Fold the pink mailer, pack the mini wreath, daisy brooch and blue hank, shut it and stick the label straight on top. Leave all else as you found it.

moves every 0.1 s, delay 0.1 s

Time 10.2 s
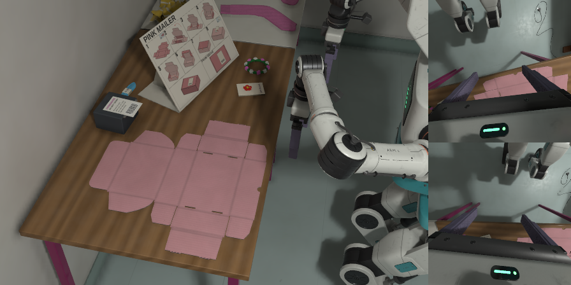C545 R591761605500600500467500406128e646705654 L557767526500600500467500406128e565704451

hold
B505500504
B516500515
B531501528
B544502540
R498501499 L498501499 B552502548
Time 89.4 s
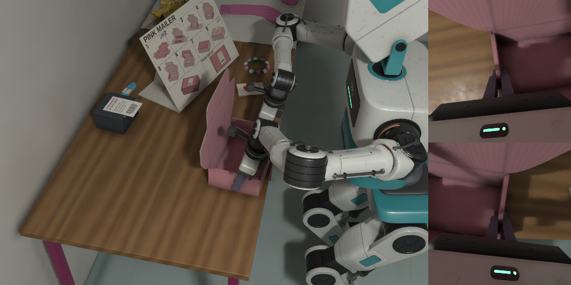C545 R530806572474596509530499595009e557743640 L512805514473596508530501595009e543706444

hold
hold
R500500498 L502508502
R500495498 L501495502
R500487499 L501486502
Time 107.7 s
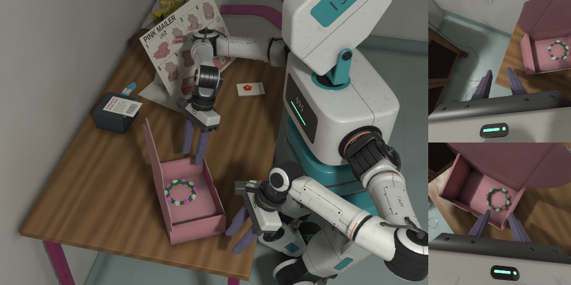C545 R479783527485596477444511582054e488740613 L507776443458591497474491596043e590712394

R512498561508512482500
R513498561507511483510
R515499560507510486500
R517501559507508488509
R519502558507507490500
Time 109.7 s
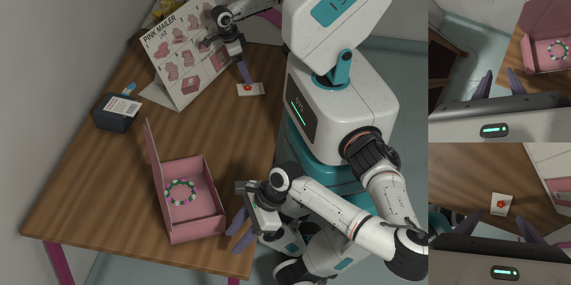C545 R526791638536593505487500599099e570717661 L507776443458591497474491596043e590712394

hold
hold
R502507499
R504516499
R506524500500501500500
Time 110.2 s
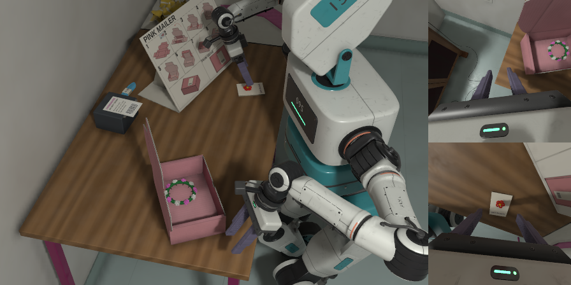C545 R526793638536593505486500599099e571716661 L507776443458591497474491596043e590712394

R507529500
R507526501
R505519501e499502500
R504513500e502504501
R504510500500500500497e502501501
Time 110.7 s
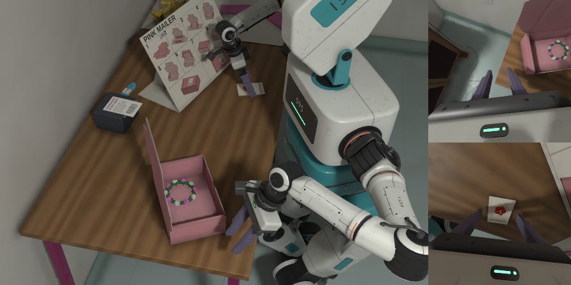C545 R530806639536593505487500599099e570716661 L507776443458591497474491596043e590712394

hold
hold
hold
R500500500500500500497
hold
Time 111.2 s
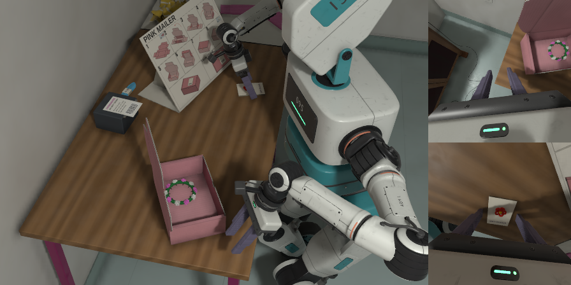C545 R530808639536593505487500599094e570716661 L507776443458591497474491596043e590712394

R500500500500500500497
hold
R500500500500500500497
hold
R500500500500500500497
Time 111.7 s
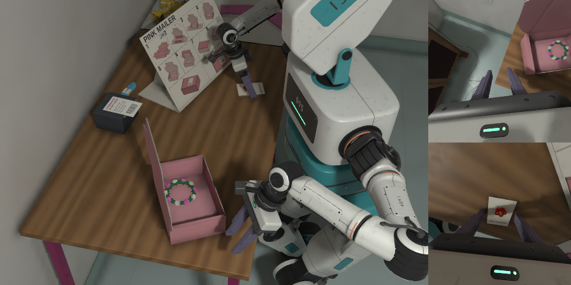C545 R530808639536593505487500599088e570716661 L507776443458591497474491596043e590712394

hold
R500500500500500500497
hold
R500500500500500500497
hold
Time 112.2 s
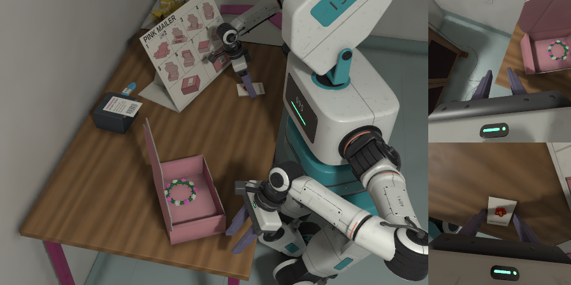C545 R530808639536593505487500599079e570716661 L507776443458591497474491596043e590712394

R500500500500500500497
hold
R500500500500500500497
hold
R500500500500500500497
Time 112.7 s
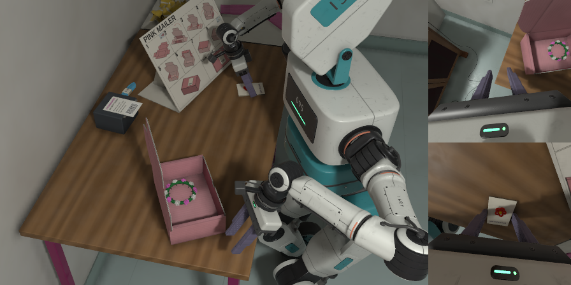C545 R530808639536593505487500599073e570716661 L507776443458591497474491596043e590712394

hold
R500500500500500500497
hold
R500498500500500500497
R500490500500500500497
R498481497500501500497
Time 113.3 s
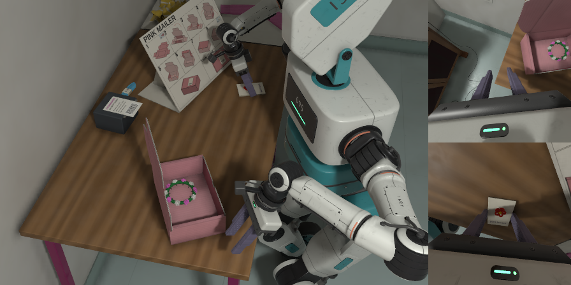C545 R530808639536593505487500599069e570716661 L507776443458591497474491596043e590712394

R491473484500504501500
R483469469500507501497
R476476457500510501500
R471485450500512501500
R470489447500513502500
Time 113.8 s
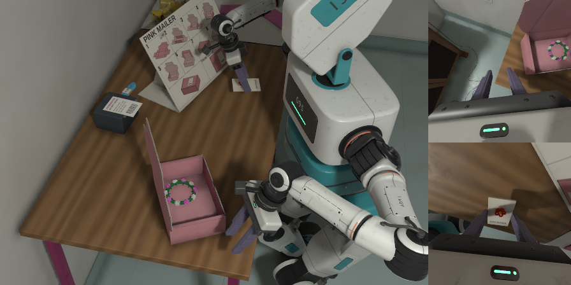C545 R523794626535594502497499600068e564718662 L507776443458591497474491596043e590712394

R470490446500513502500
R470490446500513502500
R471490446500514501500
R472491445499514501500
R473491445499514502500
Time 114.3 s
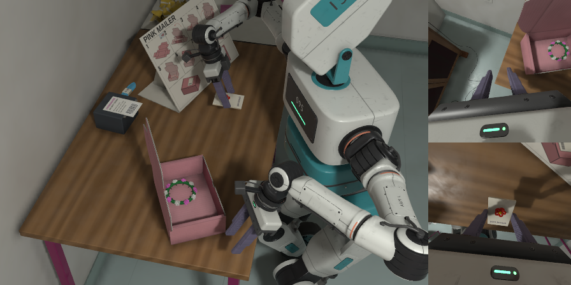C545 R507788597531595495522498597068e533730658 L507776443458591497474491596043e590712394

R474491444500514502500e451513471
R475492443500514502500e453507466
R476493443499515501500
R478494443499515501500
R480496441498515501500
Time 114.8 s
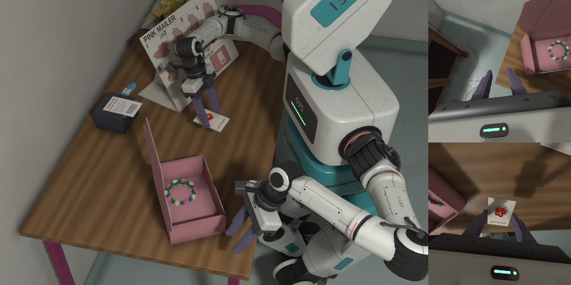C545 R492783565527595487547499588068e506737640 L507776443458591497474491596043e590712394

R483498440498516501500
R486499440498517501500
R488500439498517500500
R490501438498518500500
R492502438497518500500
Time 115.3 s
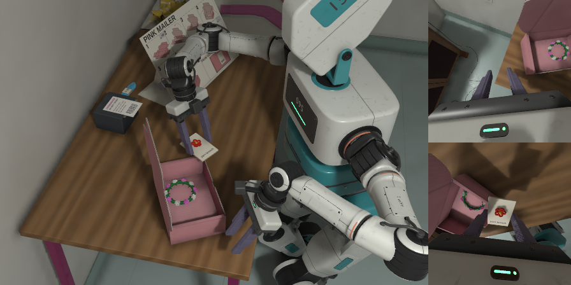C545 R484782532521595478572500570068e490739616 L507776443458591497474491596043e590712394

R494504438497518499500
R495504439497518499500
R496505440497517499500
R497505443497516499500
R498504457497513500500
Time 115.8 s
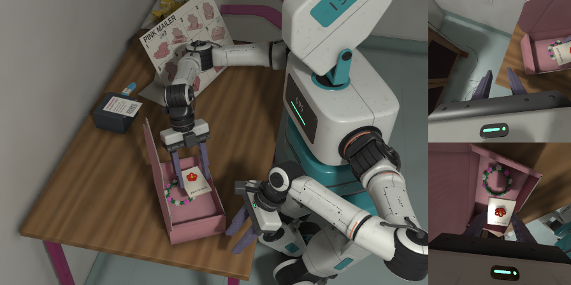C545 R481784497514594469591500542068e483739590 L507776443458591497474491596043e590712394

R499503472498509500500
R499502487
hold
hold
hold
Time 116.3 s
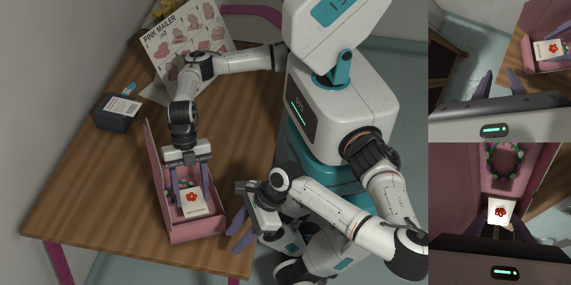C545 R480785483510593465596500529068e483739580 L507776443458591497474491596043e590712394

hold
hold
R499508501
R499518501
R499530502500501500500
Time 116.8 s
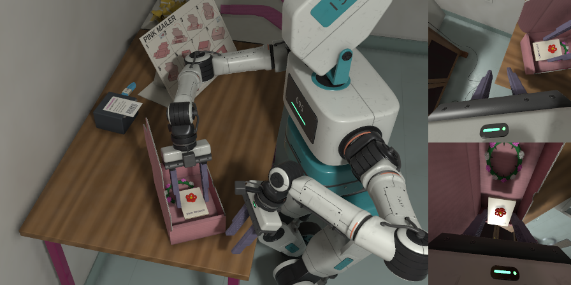C545 R480788484510593465596501529068e483740580 L507776443458591497474491596043e590712394

R499538502
R499535502
R500526501
R500518501
R500513501500500500514
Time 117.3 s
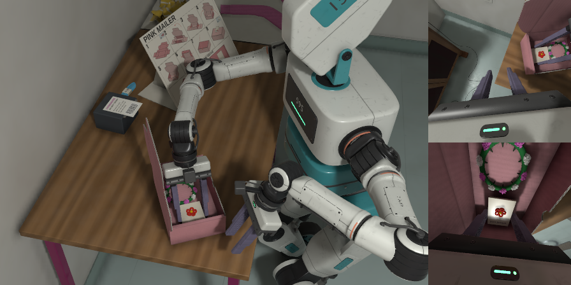C545 R480805484510593465596501528068e485748582 L507776443458591497474491596043e590712394

R499506500
R500502500
hold
R500500500
hold
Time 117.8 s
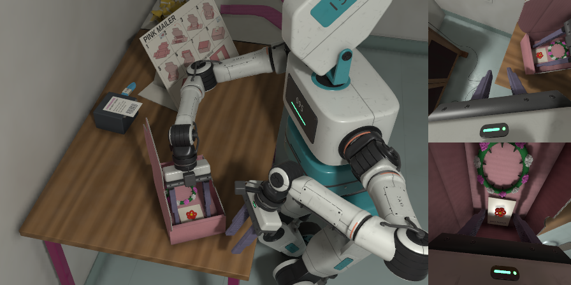C545 R480807484510593464596501528082e485750583 L507776443458591497474491596043e590712394

R500498500
R500490500
R500479500
R500462500
R500449503
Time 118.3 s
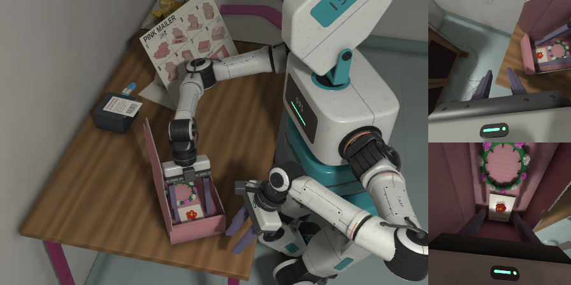C545 R480800485510593464596501528082e485748582 L507776443458591497474491596043e590712394

R500450518503500501500
R498459537507500501497
R496467550509501502500
R495473556510501502500
R494476558511500501500
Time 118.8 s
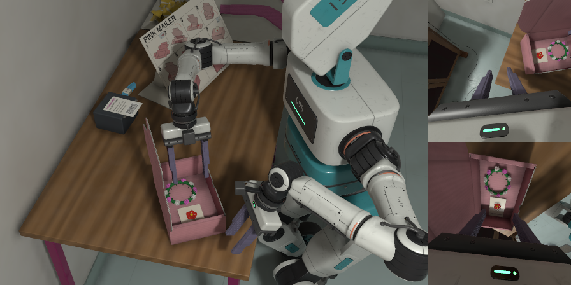C545 R478777502506596474596501527079e483734590 L507776443458591497474491596043e590712394

R492477558511500501496e505476530
R490479559512501502500e509465534
R489481560512501502500e513459533
R487483560512501502500e518459534
R484486561512501502496e519466530
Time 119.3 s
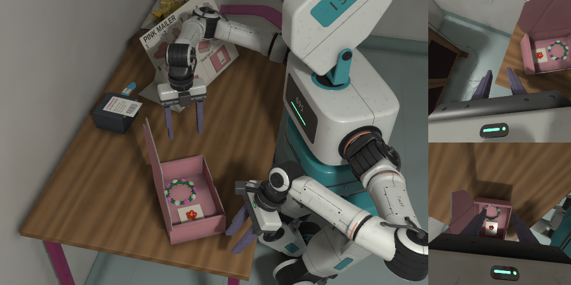C545 R473765535502600494597500526075e487718608 L507776443458591497474491596043e590712394

R481491560512501502500e519475527
R478496559512501503500e518481523
R474501558511501503500e514489519
R471506556511501503496e509499515
R469512554511501503500e505506512
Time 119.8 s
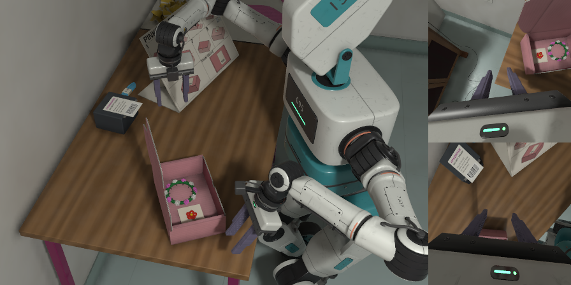C545 R461762568497599515597499524067e497705623 L507775443458591497474491596043e590712394

R467515551511501503500e503508509
R466518549511501503500
R464521548511501503500
R463523546511500504500
R463524545510500504500
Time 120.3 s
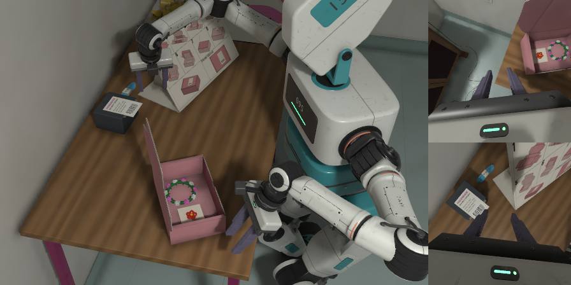C545 R442771596494594534598499521067e498710627 L507776443458591497474491596043e590712394

R463525543509501503500
R462526542509500503500
R462526540510500504500
R465524537509500504500e490510486
R473519528507500503500
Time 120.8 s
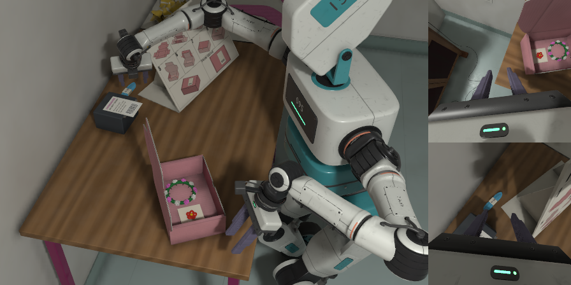C545 R422785620490586550598499520067e494717624 L507776443458591497474491596043e590712394

R481513517504500503500
R490508506502499502500
hold
R499500499
hold
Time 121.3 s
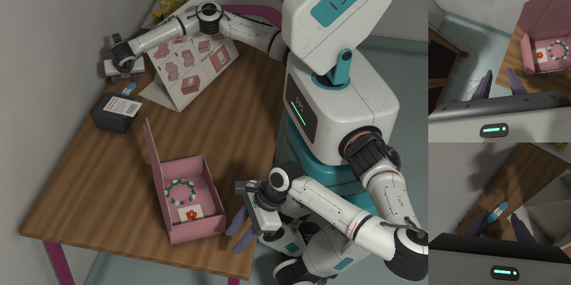C545 R416790627488583555598501520067e491720619 L507776443458591497474491596043e590712394

R500501500
R499507503500501500500
R497514506500502500500
R496522510500503500500
R495527513500504500500
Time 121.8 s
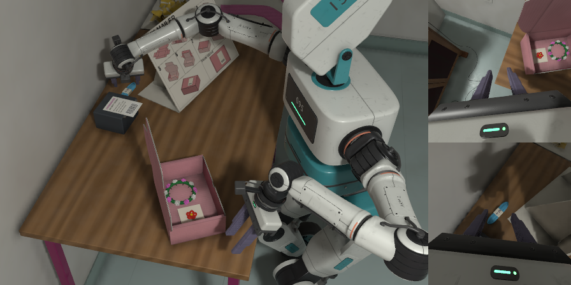C545 R415794629489583555598501518067e491722619 L507776443458591497474491596043e590712394

R496524512500503500500
R497517509
R498512508500501501500
R499510506500501501497
R499506503500500500500
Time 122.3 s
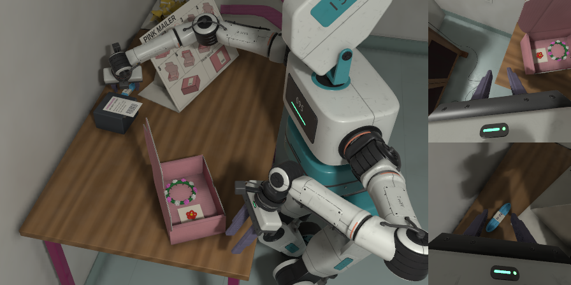C545 R413805635491583556599501514067e489728616 L507776443458591497474491596043e590712394

hold
hold
R500499500500500500497
hold
R500500500500500500497
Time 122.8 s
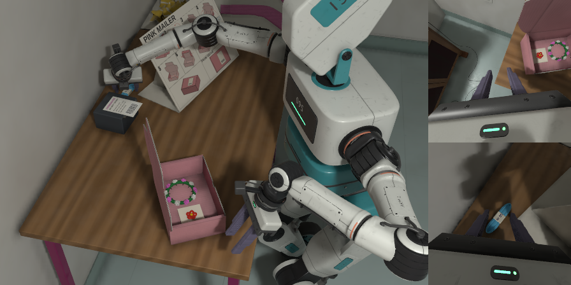C545 R413806635491583556599501514061e489729616 L507776443458591497474491596043e590712394

hold
R500500500500500500497
hold
R500500500500500500497
hold
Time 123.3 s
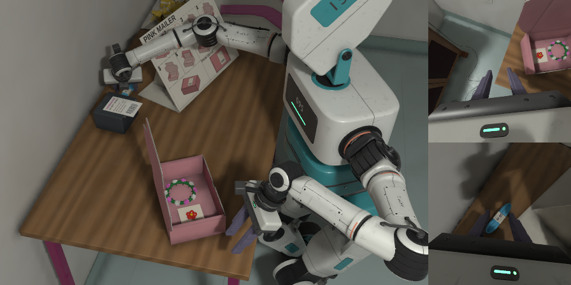C545 R413806635491583556599501514052e489729616 L507776443458591497474491596043e590712394

R500500500500500500497
hold
R501500500500500500497
hold
R500500500500500500497
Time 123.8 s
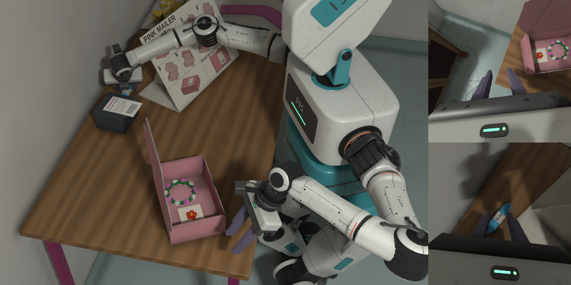C545 R413806635491583556599501514046e489729616 L507776443458591497474491596043e590712394

hold
R500500500500500500497
hold
R500500500500500500497
hold
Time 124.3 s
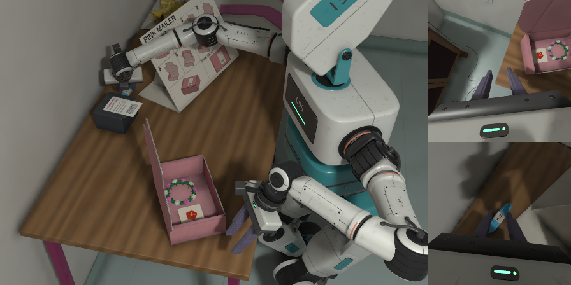C545 R413806635491582556599501514037e489729616 L507776443458591497474491596043e590712394

R500501500500500500497
hold
R500501501500500500497
hold
R500501501500500500497
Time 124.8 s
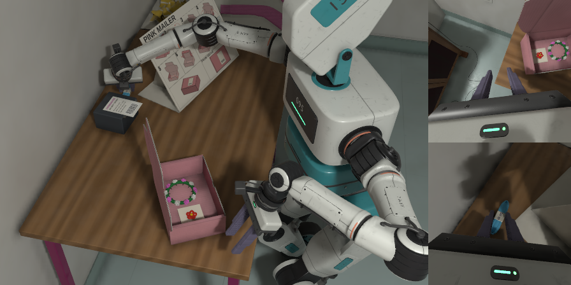C545 R413805635491582556599501514032e489729616 L507776443458591497474491596043e590712394

hold
R500500500500500500497
hold
R500498500
R500491500
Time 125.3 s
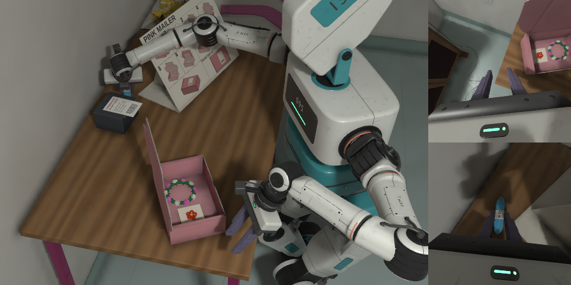C545 R413806635491582556599501514027e489729616 L507776443458591497474491596043e590712394

R500481499
R502466496499503503500
R504453492498507506500
R506447487498511508500
R509447483497513510500
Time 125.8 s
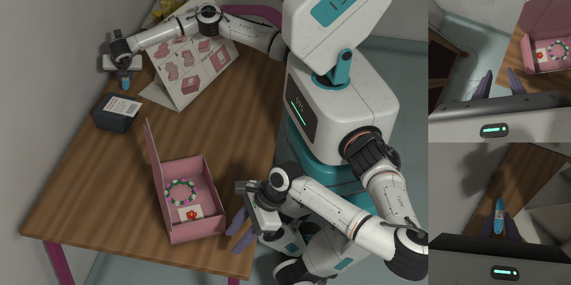C545 R414788633490583555599508507027e491722619 L507776443458591497474491596043e590712394

R511449477498511510500
R513452474499508508500
R515455468500503505500e506477498
R517459464501497503500e506477497
R518464461502491500500e504480495
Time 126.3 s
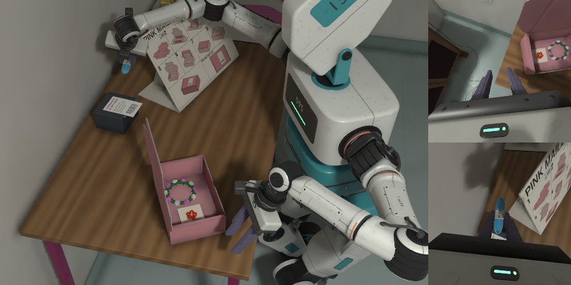C545 R421761618484582554597523494027e495709622 L507776443458591497474491596043e590712394

R519469458503487497500e503482492
R520474454504483495500e504476487
R521477452506479494500e506471483
R522481451507476492500e506473481
R523486450507474490500e506475479
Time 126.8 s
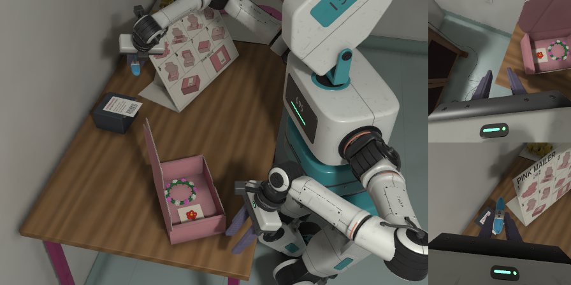C545 R433745593471579554595516527027e498696617 L507776443458591497474491596043e590712394

R523490449507472488500e505477478
R524492448507471488500e503482477
R524497447507471489500e505482475
R524501447507473490500e505483472
R524505448506476491500e501490472
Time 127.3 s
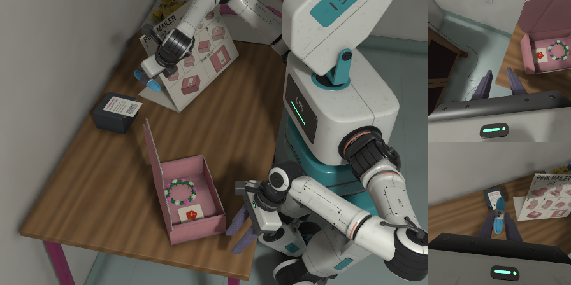C545 R446741564460579547567491573027e501684604 L507776443458591497474491596043e590712394

R524509448504478492500e498496473
R524515450502481493500e496500472
R523520451500485495500
R522527453499489497500
R521532455497493499500
